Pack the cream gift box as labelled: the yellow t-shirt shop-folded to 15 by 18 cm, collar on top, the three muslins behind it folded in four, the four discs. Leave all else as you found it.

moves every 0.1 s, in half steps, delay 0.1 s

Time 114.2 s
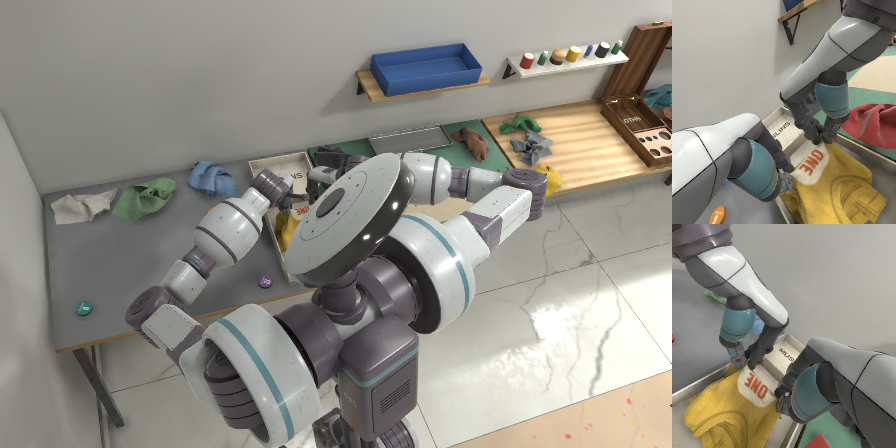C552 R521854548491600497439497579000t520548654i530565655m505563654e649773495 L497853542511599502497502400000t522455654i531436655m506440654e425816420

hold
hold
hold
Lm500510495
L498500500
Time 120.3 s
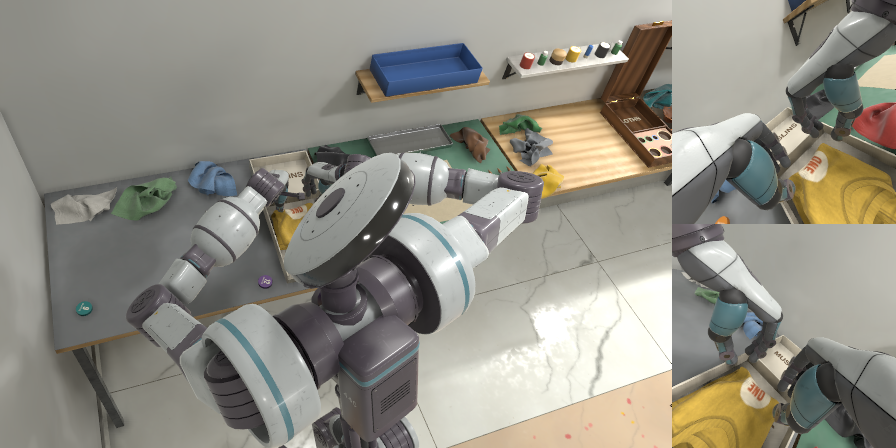C552 R520855555489599500439493579020t522538653i530579654m506579655e648775496 L493854548510599506497507400021t521462653i530422654m506421654e425815421

Le510512497
Le531534488
Le549552482
Le560556480
Le562552480
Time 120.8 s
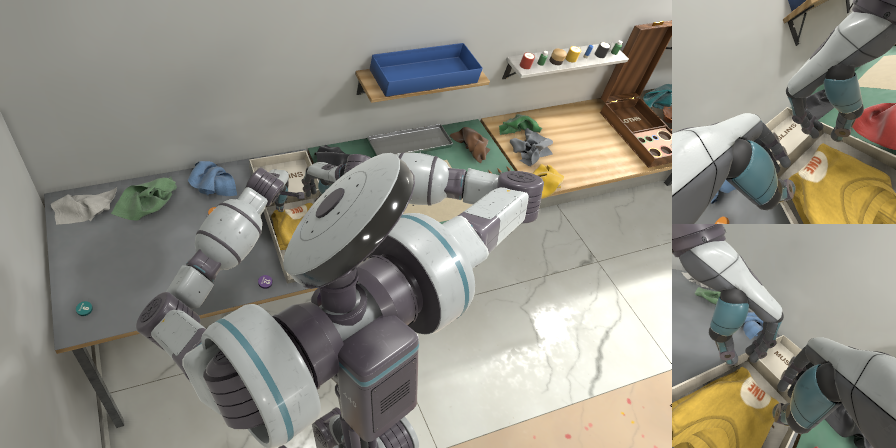C552 R520855555489599500439493579020t522538653i530579654m506579655e648775496 L493854548510599506497506400021t521462653i530422654m506421654e433824418

L502500500e567548483
Le569546485
Le573542485
Le565534489
hold
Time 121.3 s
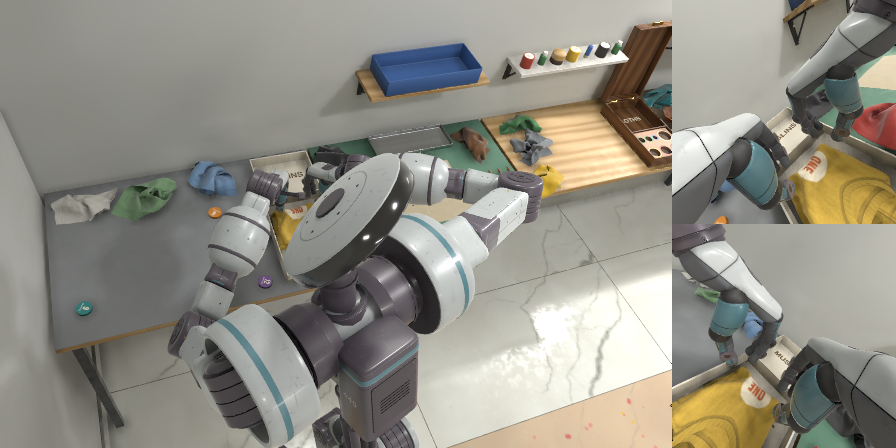C552 R520855555489599500439493579020t522538653i530579654m506579655e648775496 L493854548510599506497507400021t521462653i530422654m506421654e450834414

hold
hold
hold
hold
R500500500t500499500 L498498498t500501500i500499500m500499500
R496498502500498498500t500496500i500504500m500503499 L487492487500500498500t500505500i500495500m500496500e475496492
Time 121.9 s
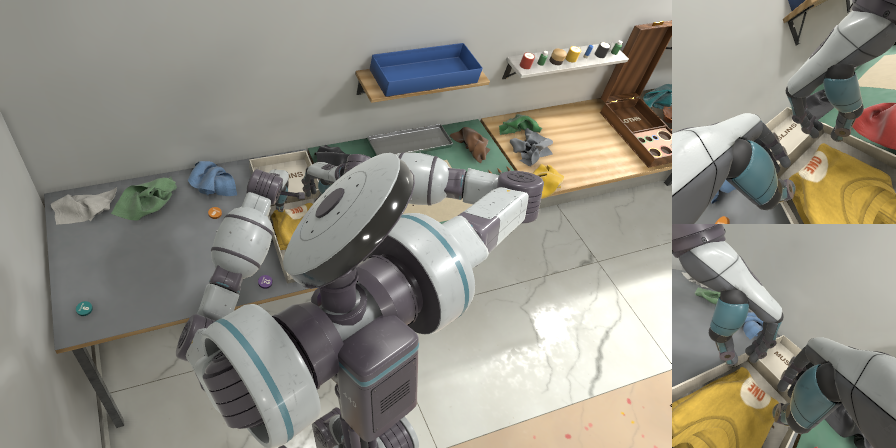C552 R520855555489599500439493579020t522538653i530579654m506579655e648775496 L493854548510599506498507400021t521462653i530422654m506421654e451835414

R490496503500494498500 L472482476500498496500t500508500i500492500m500492500e447492484
R482494505500490496500m500503500 L451472460500496496500t500510500i500490500m500490500e436494469
R475492506500486496500 L440464447500496494500t500508500i500492500m500492500e443502458
R467490508500484496500 L432460441501496492500e448506450
R463494509500484496500 L428464441499494492500e429494451
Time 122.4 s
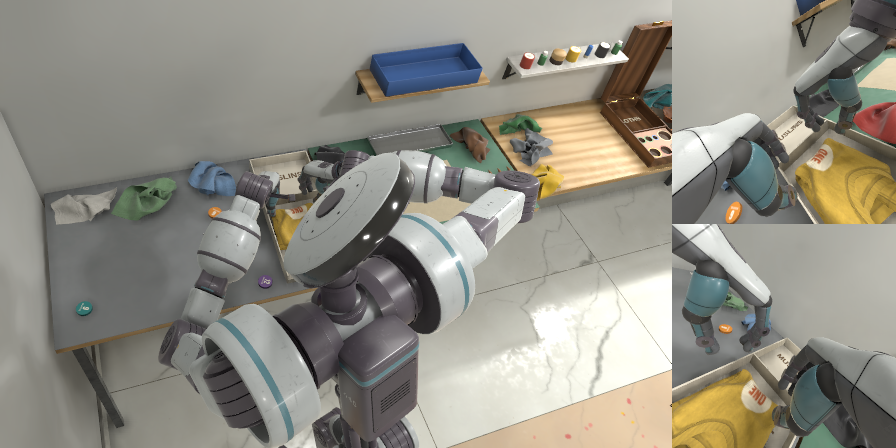C552 R516854556492600499432495573028t521534653i530583654m506582654e644777498 L482847537513599508501508400044t521474653i530410654m506409654e438835406

R459498511500484496500 L426470444499494492500e415482450
R455496517500484496500 L422472448499494490500e422482448
R447500516500480496500 L420478446499496486500
R440502520500476498500 L420480446497496484500
R432502525502474498500 L418482446497494484500
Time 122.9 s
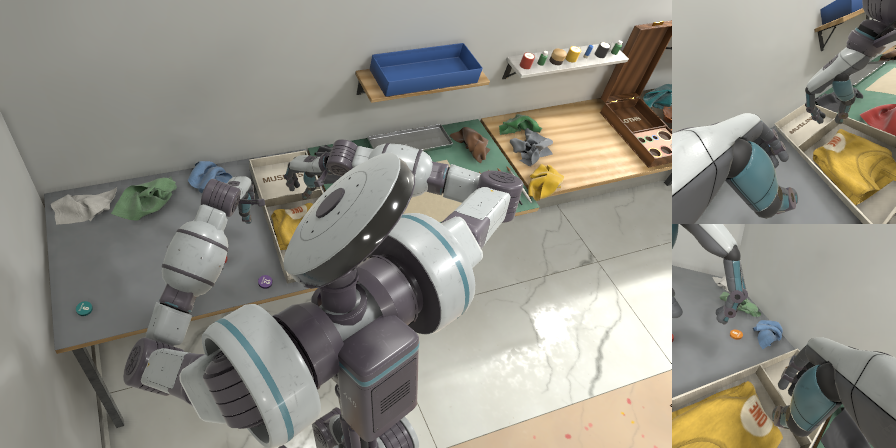C552 R505854559495600498422498562028t521534653i530583654m506582655e633785504 L465841525521597508505507400045t521474653i530409654m506409654e421833391

R426502529502476496500 L418482448497494484500
R418506530502476496500 L414488448497494484500
R415506532502476496500 L411484451499494484500
R414508530502474496500 L411488451499494484500
R416506528504474496500e408518529 L411490455499494484500
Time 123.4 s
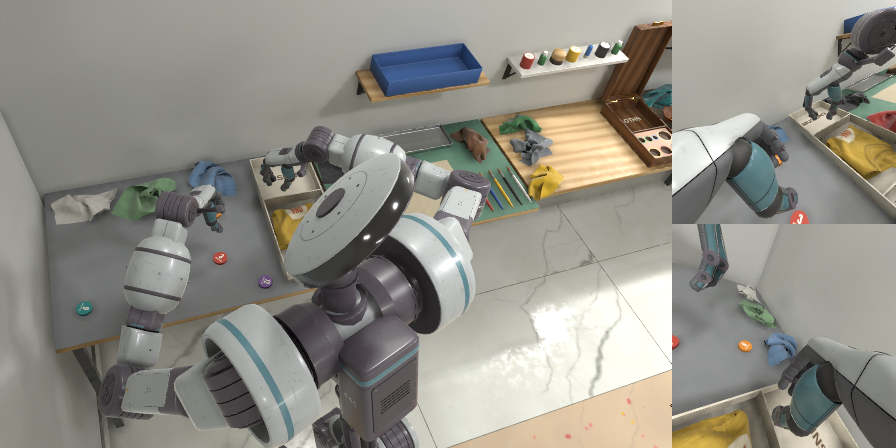C552 R486855567499600499410499544028t521534653i530583654m506582655e611793511 L444836512534594509512505401045t521474653i530409654m506409654e412832375

R418508524502476498500e410514525 L409490459499496482500
R422512522502478500500e412514522 L409492461499496480500
R422522518502478500500 L406492463499494480500
R422530518502480500500 L406492465499494480500
R421536516502480500500 L406492465500496478500
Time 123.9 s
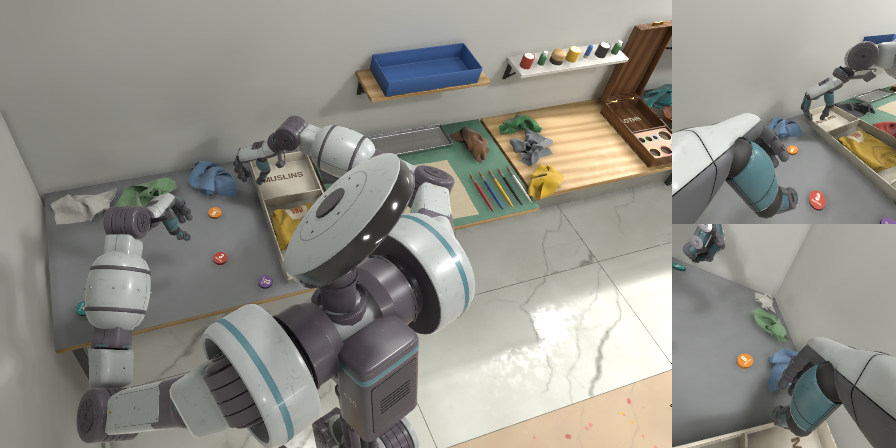C552 R466859572500600500403500524028t521534653i530583654m506582655e588797516 L422834502548587510517502401045t521474653i530409654m506409654e405829363

R423542512500480500500 L410496465500496478500
R435536509500484500500 L424498470501496482500
R453528507502488500500 L445498478501496488500
R478514504 L473498488
L490498495
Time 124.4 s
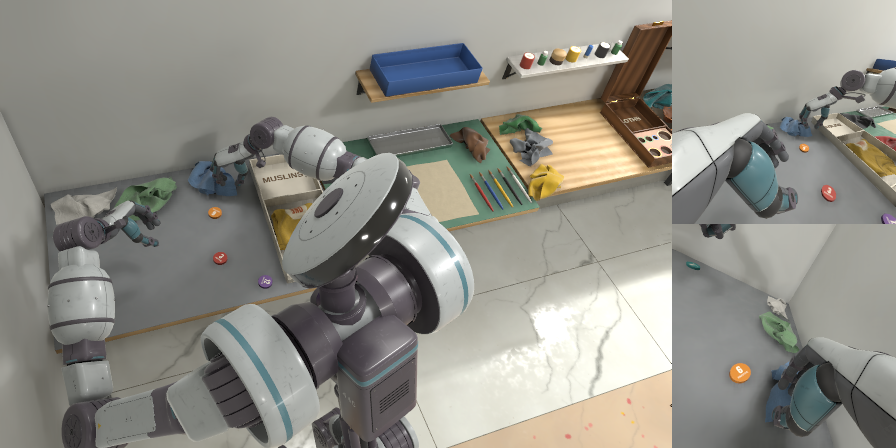C552 R450867575500600500400500510028t521534653i530583654m506582655e570801516 L404832495560579512520500402045t521474653i530409654m506409654e402826357

hold
R502500500 L502500502500500500500
hold
R498506500
R498516502
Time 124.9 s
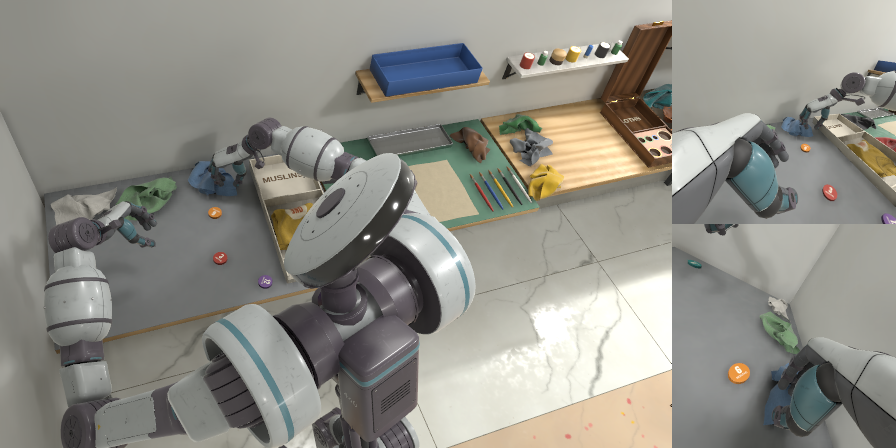C552 R449867575500600500400500510028t521534653i530583654m506582655e570801516 L403832495560579512520500402045t521474653i530409654m506409654e402826357

R498528504
R496536504
R496536504
R496532502
R498526500
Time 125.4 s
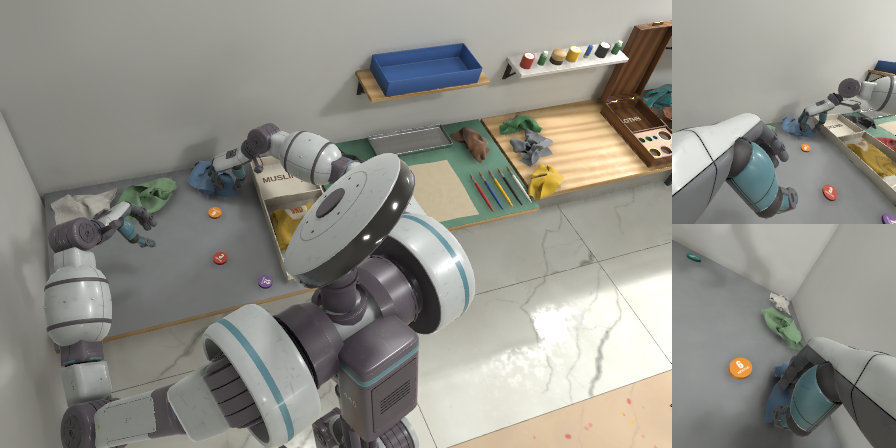C552 R449875576500600500400500510028t521534653i530583654m506582655e567804515 L404832495560579512520500402045t521474653i530409654m506409654e402826357

R500522500
R502516500
hold
R500506500
hold
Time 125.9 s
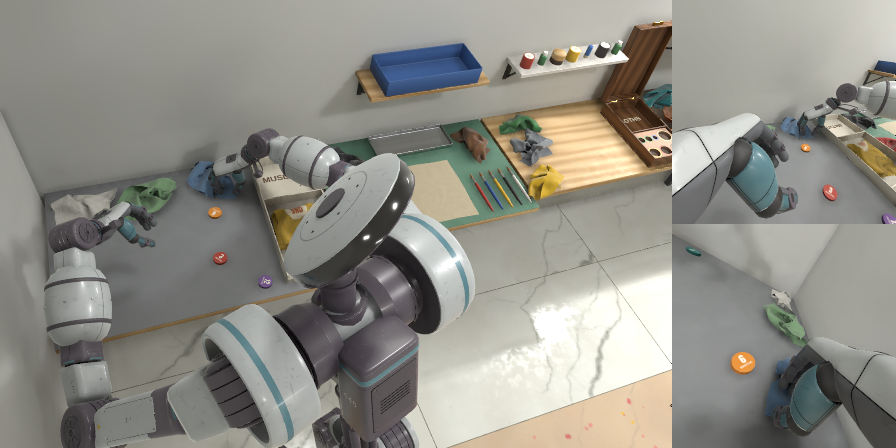C552 R449878576500600500400500510028t521534653i530583654m506582654e566805514 L404832495560579512520500402045t521474653i530409654m506409654e402826357

hold
hold
Rt500502500i500499500m500499500
R498502500t500505500i500496500m500496500
R496502500
R496502500t500504500i500496500m500496500
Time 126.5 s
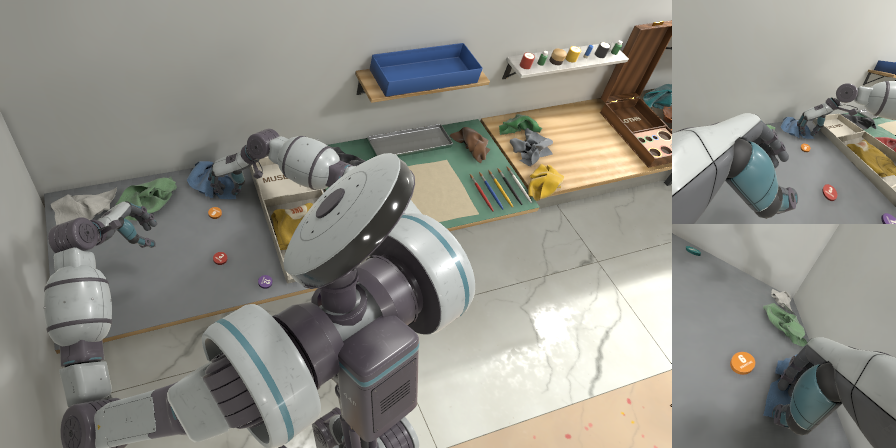C552 R448879576500600500400500510020t522538653i530579654m506578654e565805514 L404832495560579512520500402045t521474653i530409654m506409654e402826357

R496502502t500503500i500496500m500496500
R496502502t500503500i500496500
R496502500t500504500i500496500m500497501
R496502500i500496500m500497501
R496502500t500504500i500496500m500497501
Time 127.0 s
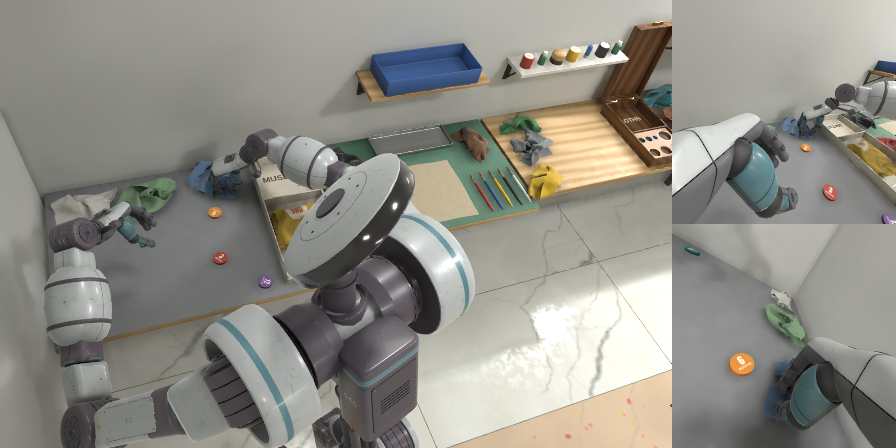C552 R447879576500600500400500510009t522543653i529573655m506572654e564805514 L404832495560579512520500402045t521474653i530409654m506409654e402826357

R496502502t499504500i500495500m500496500
Rt499504500i500495500m500496500
Rt500504500i500495500m500496500
Rt500504500i500495500m500496501
Rt500504500i500495500m500496501
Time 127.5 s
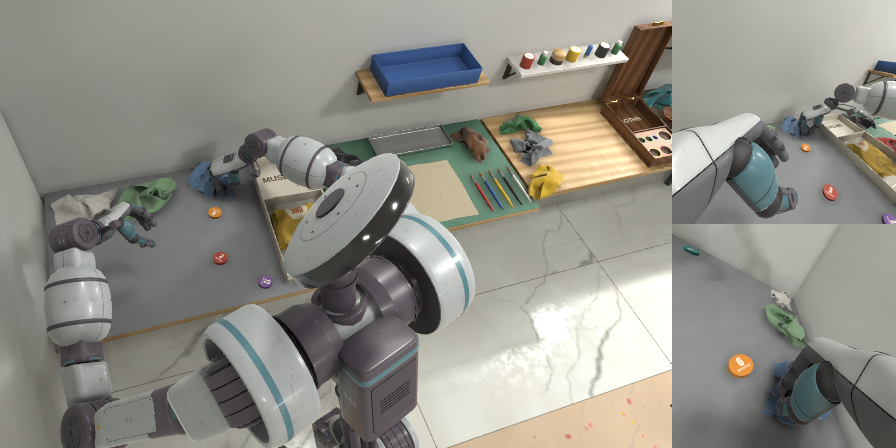C552 R447879576500600500400500510000t521548653i530566655m506566654e563805514 L404832495560579512520500402045t521474653i530409654m506409654e402826357

Rt500505500i500494500m500496501
Rt500506500m500495500
Rt500505499i500496499m500499500
R502504500t502516495i499488496m500496498
Rt503528489i499481492m501493496
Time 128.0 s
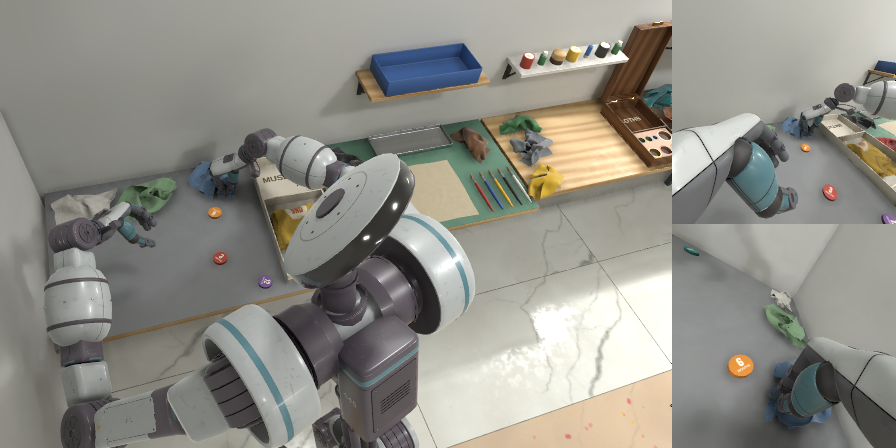C552 R447879576500600500400500510000t520552654i529563655m506560654e563805514 L404832495560579512520500402045t521474653i530409654m506409654e402826357

Rt505534485i499477489m501490495
Rt506533485
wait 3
R500496502
R500488502
R498474502500502500500e507484509
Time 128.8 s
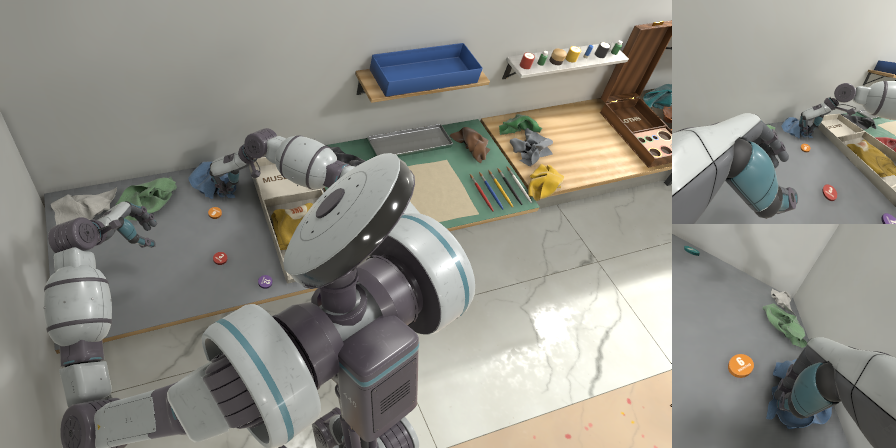C552 R447877576500600500400500510000t519553653i529563655m506560654e564805514 L404832495560579512520500402045t521474653i530409654m506409654e402826357

R498464502500504500500
R498456502
R500458498498504500500 L500502498
R498452500
R498448500500504500500
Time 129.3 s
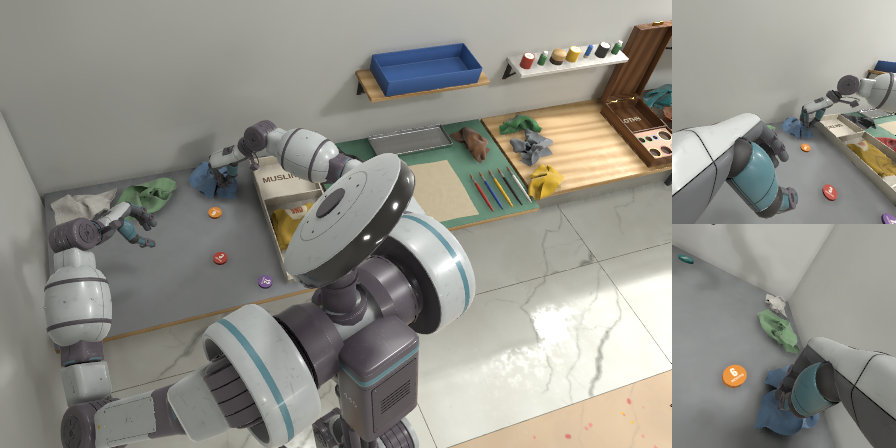C552 R446868576500600500401500513000t519553653i529563655m506560654e567800516 L403832495560579512520500402045t521474653i530409654m506409654e402826357

R498446500t502499500i501502500m500504501
R498444498498504500500
R498438500496508502500
R498434500494512506500t501504499i500497499m500501500
R498428498491514507500t501506498i500495498m500499499e519478513
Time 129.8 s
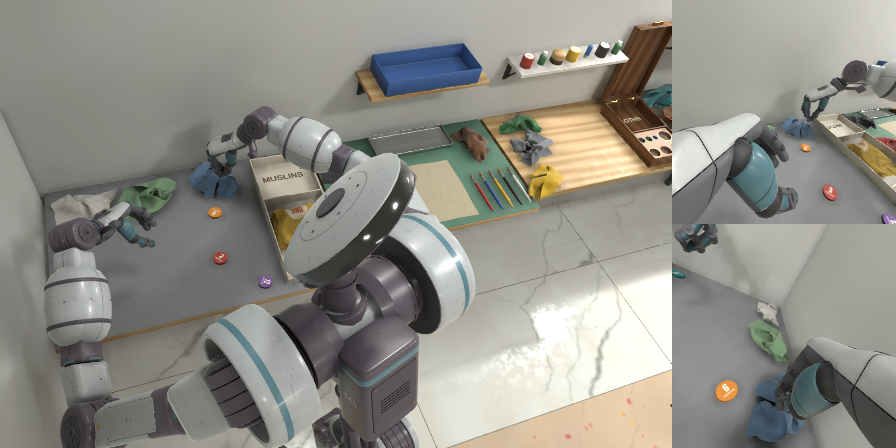C552 R446853576498600498402499519000t520552653i530565655m506563654e570796519 L403832495560579512520500402045t521474653i530409654m506409654e402826357

R496422498491514507500t501503499i500497499m500500499e517474513
R496416496491516507500t501500499i500499499m500501500e515474513
R494414496489516507500t501501499m500500501e513476511
R494414494489516507500t501502499i499498499m500499500
R494412494489516507500t501503499
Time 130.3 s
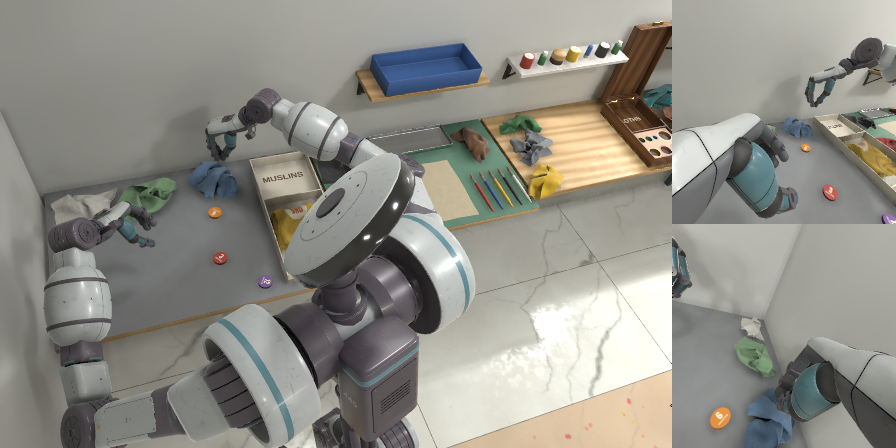C552 R444832575491599491405495532000t520551653i531565655m506564654e574790522 L404833494560579512520500402045t521474653i530409654m506409654e402826357

R496410494491516507500
R497416492489516507500
R497414490489518509500
R499408488489520509500
R501406486491520511500e519474509
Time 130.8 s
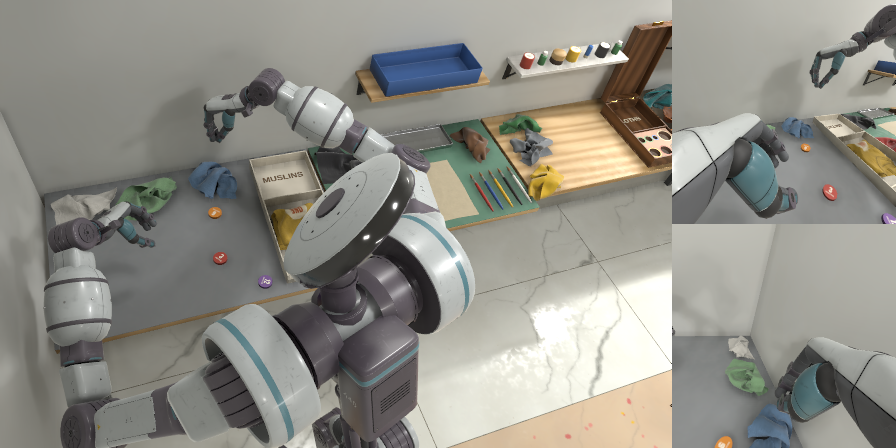C552 R443810572482597485412491547000t520552653i530565655m506563654e577785524 L403832495560579512520500402045t521474653i530409654m506409654e402826357

R503404482489520511500
R504410476489522511500
R504418474489522511500
R504436470489522513500
R504452468489522513500
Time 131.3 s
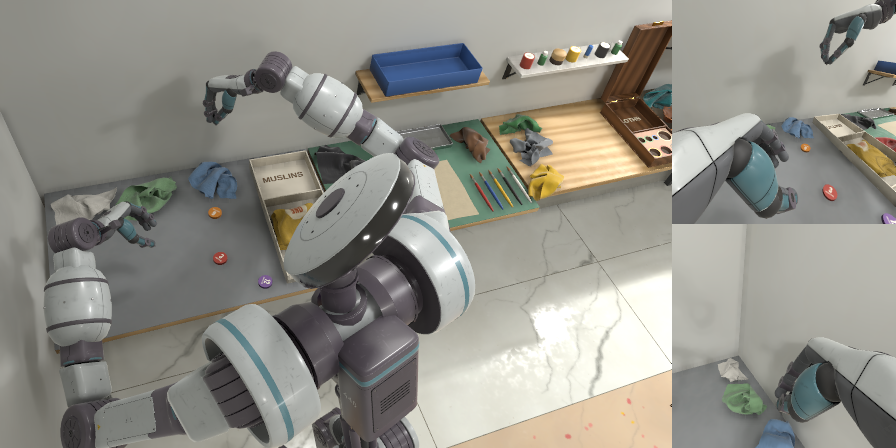C552 R443788566469593481424488564000t520552653i530565655m506563654e582781525 L403832495560579512520500402045t521474653i530409654m506409654e402826357

R505470464491520511500
R505480460493518512500t501502499
R504486452495516510500i500498500
R506490444495516510500
R507488438495518512500e527512490
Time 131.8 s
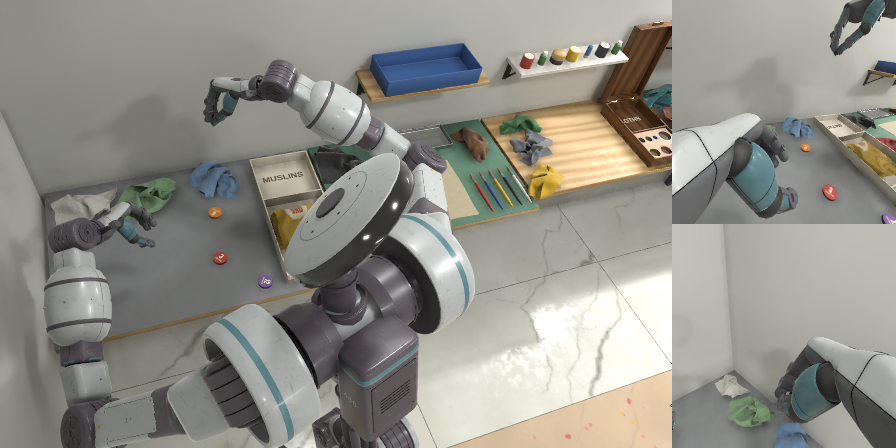C552 R444782554456588483438484577000t520551652i530565655m506563654e588784523 L403832495560579512520500402045t521474653i530409654m506409654e402826357

R509492432493518512500
R510492424493516512500
R510496421493516510500
R508498414495518510500
R508498414495518510500
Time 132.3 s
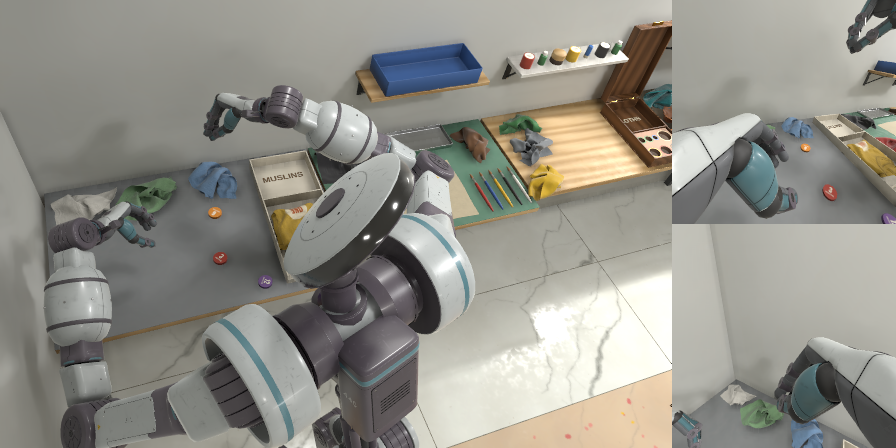C552 R446780537446583486452483586000t520551652i530565655m506563654e593789520 L404832495560579512520500402045t521474653i530409654m506409654e402826357

R508498424495514508500
R506500444496508506500
R502502470498504504500
R501502490
hold
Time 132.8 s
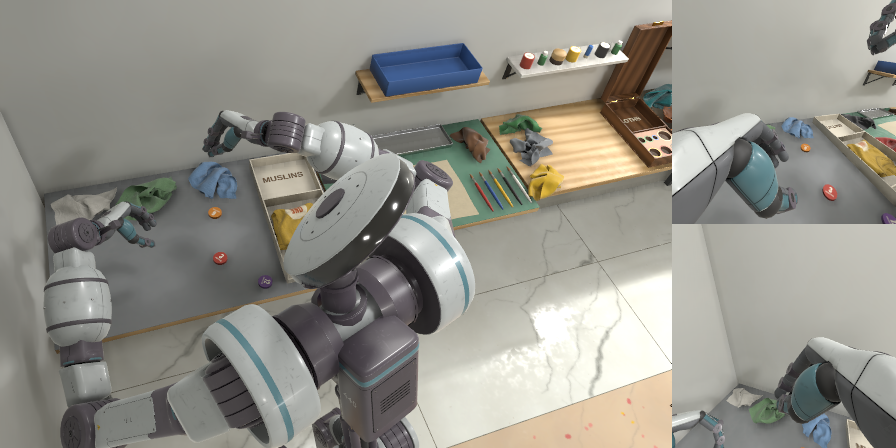C552 R447780525441580489459482590000t520551652i530565655m506563654e593794517 L404832495560579512520500402045t521474653i530409654m506409654e402826357

hold
hold
R501516516500496494500t501500500i500501500m500502501e508490503
R500534532505492490500t501488501i501512501m500513501e514486503
R500556554507486484500t501477501i501527502m500521502
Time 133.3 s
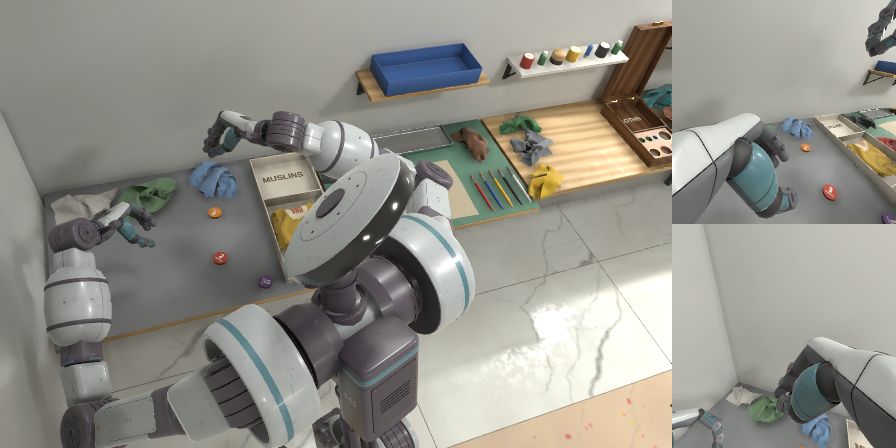C552 R447784529445583488455483588006t521545653i531572656m506571655e594793518 L403832494560579513520500402045t521474653i530409654m506409654e402826357

R501572566509482483500t500474500i500521500m500521499
R503580572511480481500i499516498m500515499
R503582570512480479500m500510499
R501584566512480479500t501498500
R501586564512480479500i500501500
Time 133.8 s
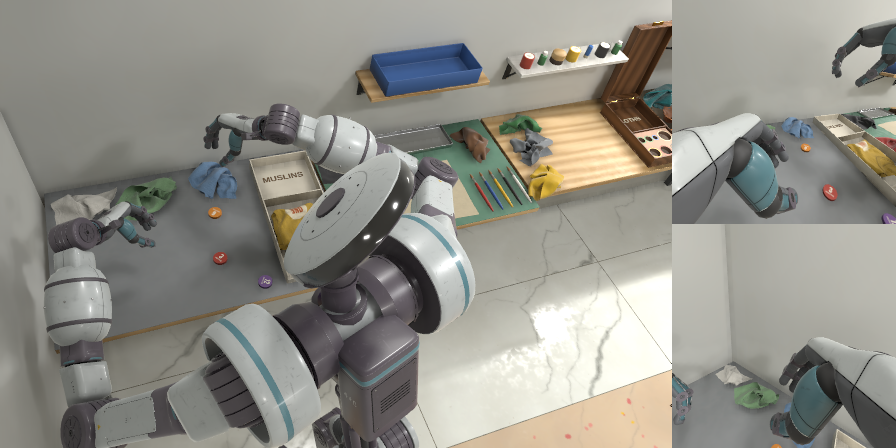C552 R448803544461591488439485578049t521523653i530593654m506592654e596790518 L404832495560579512520500402045t521474653i530409654m506409654e402826357

R502590560511480481500i500499500
R502588560513478481500e487494507
R504590558513476481500t500501500
R504592554513476481500
R502596550511474481500
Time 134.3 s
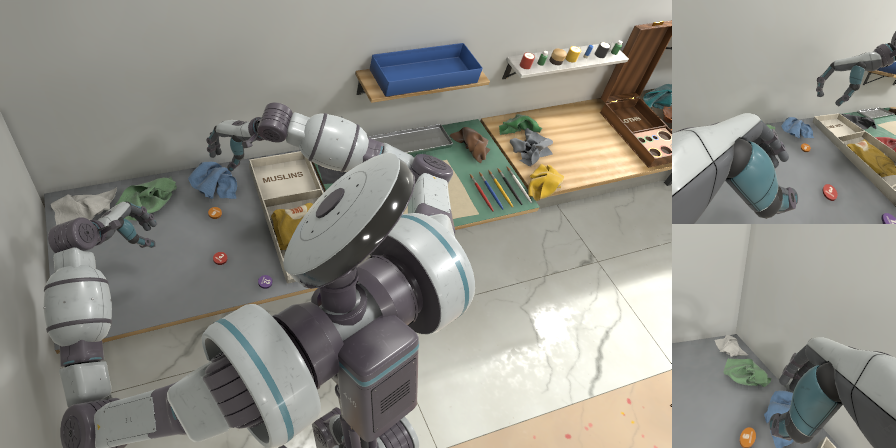C552 R450828561482598492421490561048t521524653i530592654m506592654e591790520 L404832495560579512520500402045t521474653i530409654m506409654e401826357

R500596548511474481500
R502596548513474481500
R503596544513476481500
R503582534511480485500
R502558524507486488500
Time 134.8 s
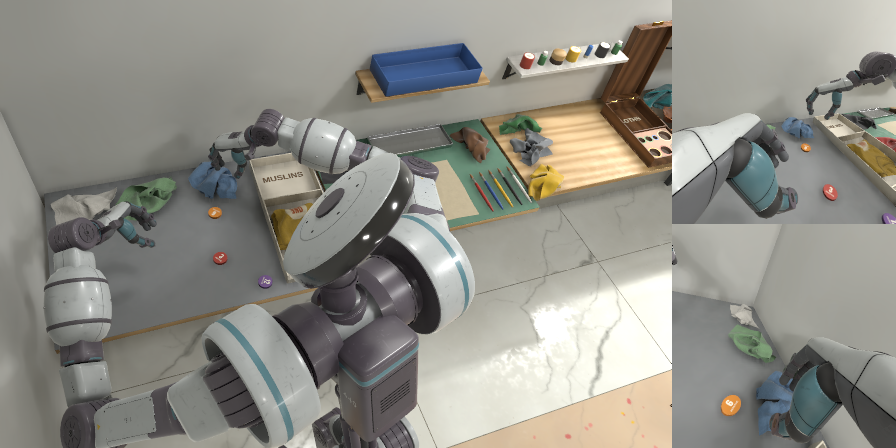C552 R451850571497600498410498543048t521524653i530592654m506592654e582793520 L403832495560579512520500402045t521474653i530409654m506409654e402826357

R501530512504492494500
R502510504
hold
hold
hold
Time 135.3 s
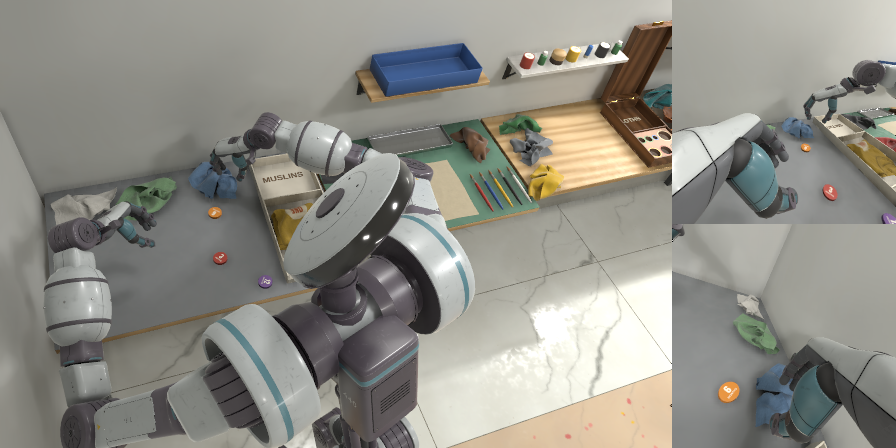C552 R452853572500600500408500540048t521524653i530592654m506592654e581793520 L404832495560579512520500402045t521474653i530409654m506409654e402826357

R496514504500504500500t500503500i500497500m500497500e494498502
R494528506500506500500i500498500m500499500
R489546509500510498500t501510499i500494499m500497500
R487556511500514500500t500501500i500499500
R487560511500516500500t500504500i500496500m500498500
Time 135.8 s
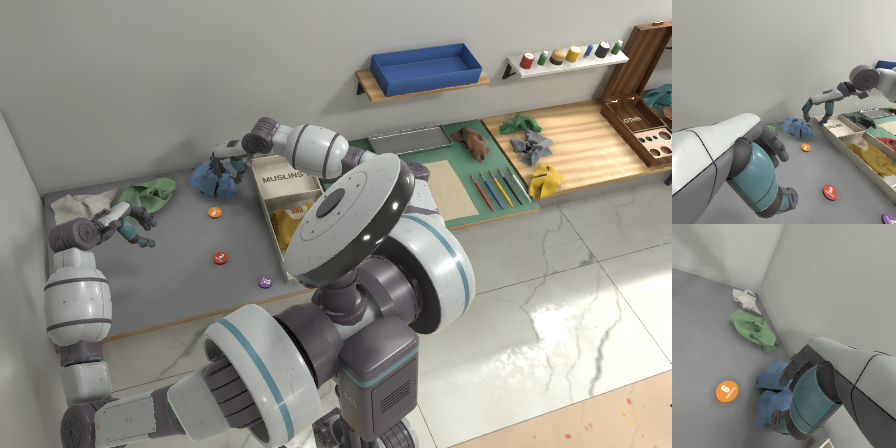C552 R450861574500600500411500546038t522530653i530587654m506589654e577796519 L404832495560579512520500402045t521474653i530409654m506409654e402826357

R491556509500516500500t499496501i500502501m500500501
R491546507502516500500
R496540506502514500500
R496534502500510500500t500499500
R500530502
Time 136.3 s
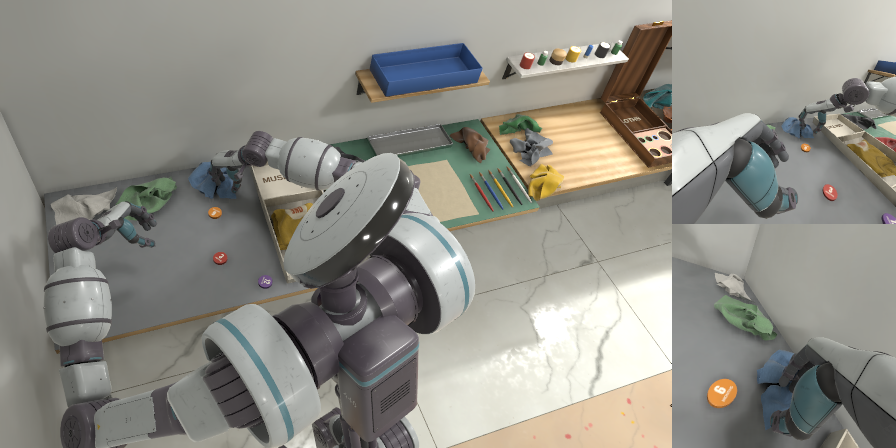C552 R448874576500600499418500557042t521527653i530589655m506590655e573802516 L403832495560579512520500402045t521474653i530409654m506409654e402826357

R500526502502502500500
R500524500
R498520500500502500500
R500516500
R500512500
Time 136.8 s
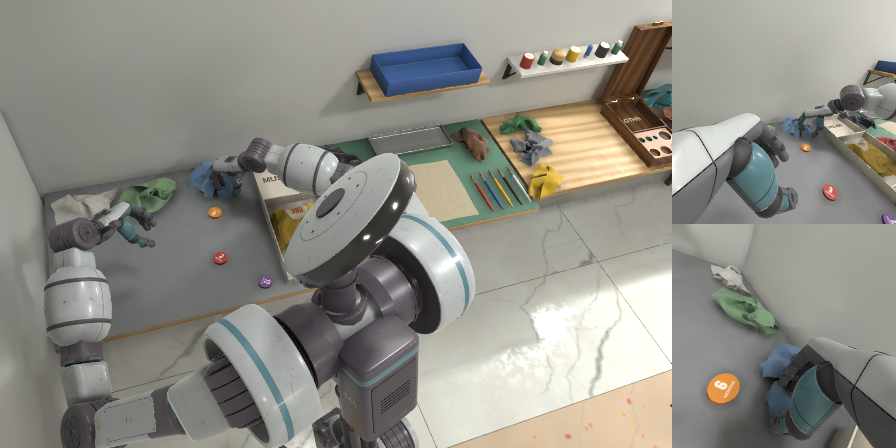C552 R448878576500600500418500558042t521527653i530589655m506589655e571804514 L403832495560579512520500402045t521474653i530409654m506409654e402826357

Rm500500499
hold
Rm500501500
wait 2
Rm500501501
Rt500504500i500496500m500498501
R500504500t500505500i500494500m500496501
Rt500505500i500494500
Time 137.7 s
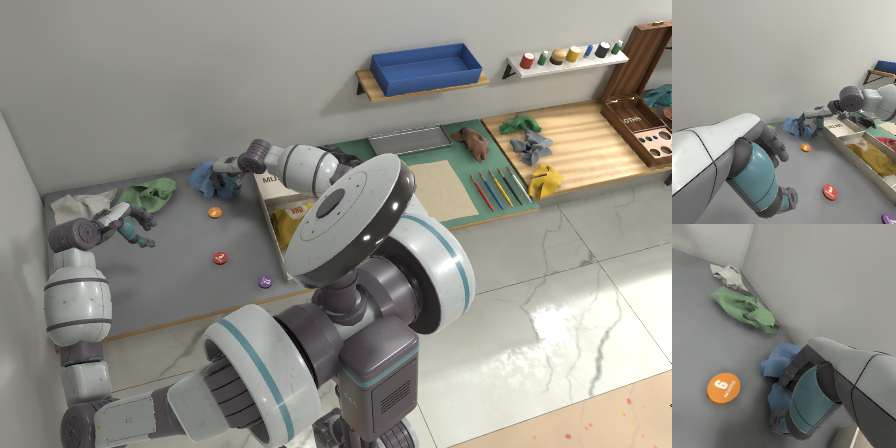C552 R448879576500600500418500558036t521530653i530586655m506587654e571804514 L404832494560579512520500402045t521474653i530409654m506409654e402826357

Rt500505500i500494500m500495500
Rt500504500i500494500m500495500
Rt500504500i500494500
Rt500504500i500494500m500496501
Rt500505500i500494500m500496501
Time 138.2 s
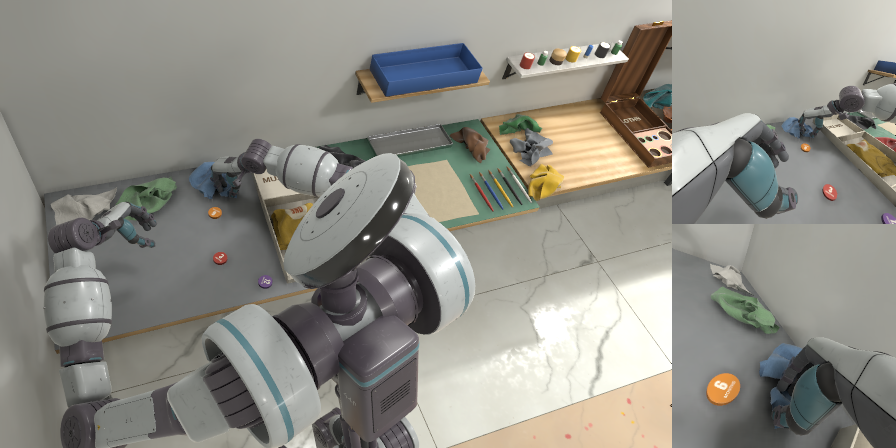C552 R448879576500600500418500558022t522536653i530577655m506580654e571804514 L404832495560579512520500402045t521474653i530409654m506409654e402826357

Rt500505500i500493500m500496501
Rt500505500i500493499m500495500
Rt500505500i500493499m500495500
Rt500505500i500494500m500495500
Rt500505499i500495500m500496500
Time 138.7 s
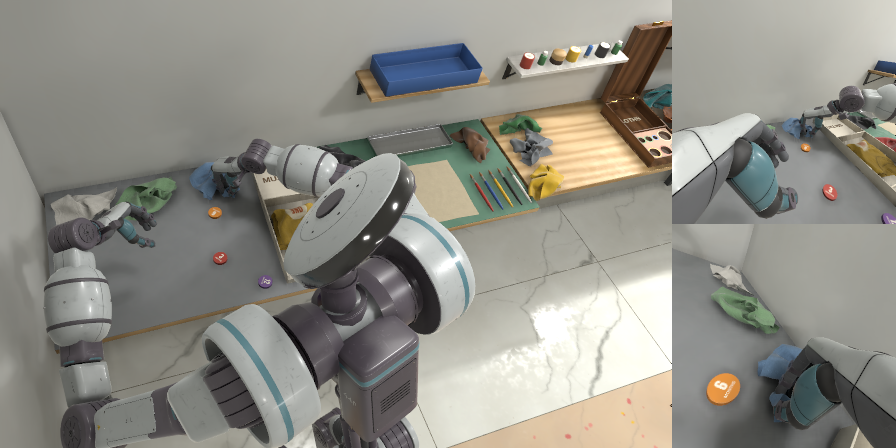C552 R448879576500600500418500558007t522543654i530568655m506572654e571804514 L404832495560579512520500402045t521474653i530409654m506409654e402826357

Rt500506500i500494500m500496501
Ri500495499m500496501
Rt500506500i500495499m500496500
Rt500503499m500495500
Ri500497499m500495500
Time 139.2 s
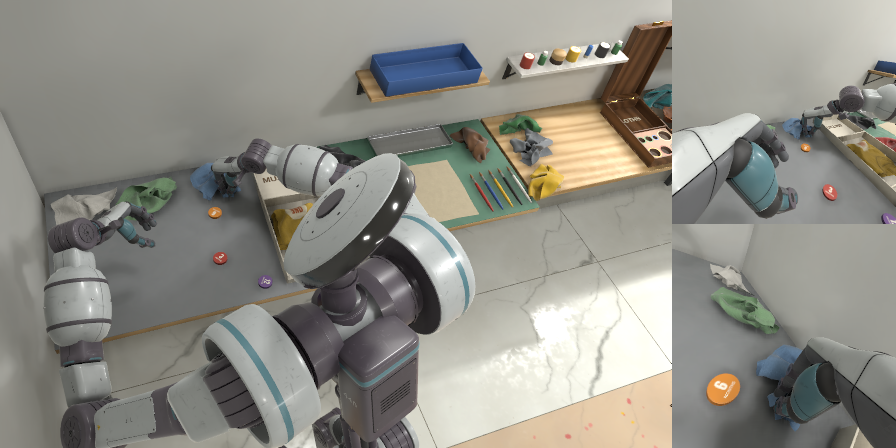C552 R448878576500600500418500558000t522546655i530565656m506566654e571804514 L404832494560579512520500402045t521474653i530409654m506409654e402826357

Rm500495500
Rt500512497i499493498m500500499
Rt502525492i499486494m500497497
Rt503535486i498479490m501494495
Rt504536485i498476489m501492496
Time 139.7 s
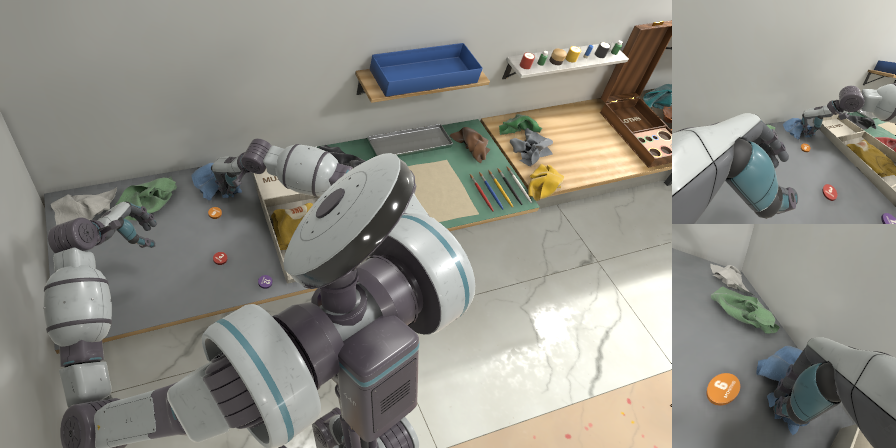C552 R448879576500600500418500558000t522546654i531564655m506562653e571804514 L404832495560579512520500402045t521474653i530409654m506409654e402826357

hold
R500504502
hold
hold
R500504502
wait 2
R500504500
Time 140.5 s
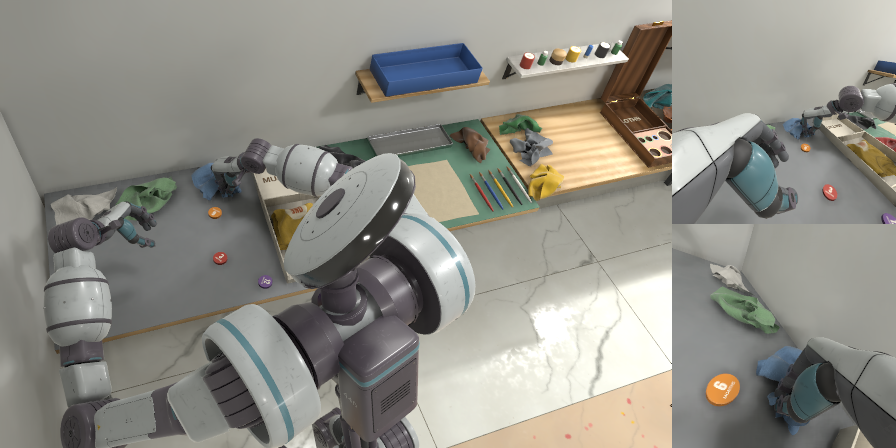C552 R447879576500600500418500558000t521547654i530564655m506562653e570804514 L404832495560579512520500402045t521474653i530409654m506409654e402826357

hold
R500504502
R500504502
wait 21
R500498500
R500492500
R500482502e505488508
